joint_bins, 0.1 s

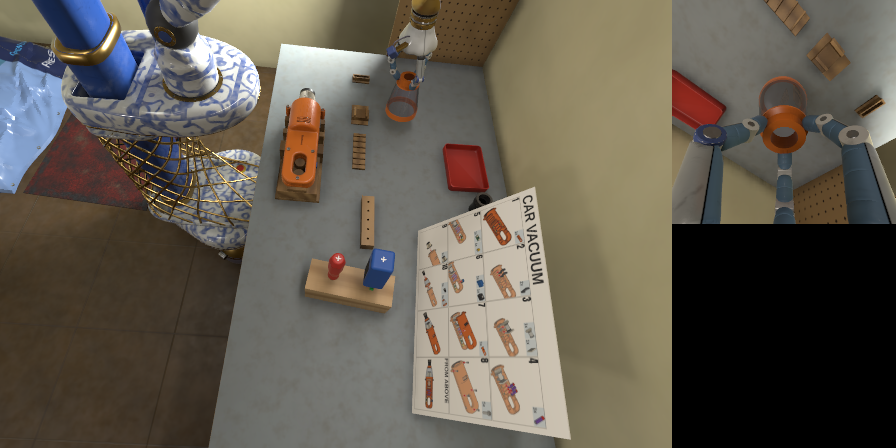R joints 5 41 11 67 -10 68 -96, 647 6 942, 8 -3 -100, -22 97 -5, 43, tips 0 -29 146, 27 17 147, -23 14 146. Torso joints 469. Base. Camera 437 -757 1582, 5 44 -90, 100 5 8

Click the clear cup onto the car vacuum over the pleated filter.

111 121 120 144 113 127 149 50 128 128 128 128 128 128 128 128 128 128 128 128 128
